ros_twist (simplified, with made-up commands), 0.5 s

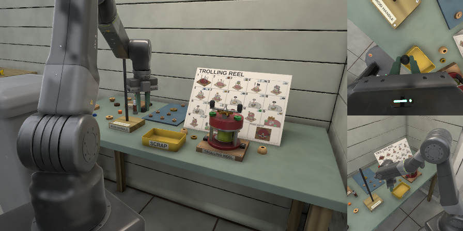R 471 234 131, 0 0 -100, 94 -33 0, 24. Base. Camera -113 -454 417, 70 63 -33, 67 -74 2

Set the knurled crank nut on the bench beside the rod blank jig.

twist: {linear: {x: -0.084, y: 0.190, z: -0.104}, angular: {x: -0.01, y: 0.00, z: -1.22}}
gripper: {position: 0.000}
cmd_vel: {linear: {x: 0.000, y: 0.000}, angular: {z: 0.000}}
